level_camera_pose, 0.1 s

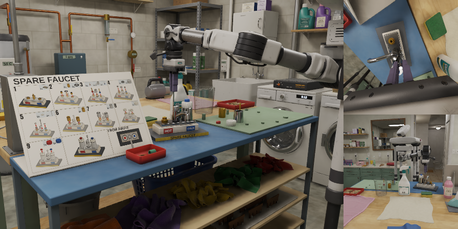R 9 158 1255, 0 100 0, -42 0 91, 11. Base. Camera 1208, 0 21 98, 100 -1 0
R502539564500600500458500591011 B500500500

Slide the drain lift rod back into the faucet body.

R502541564500600500458500591000
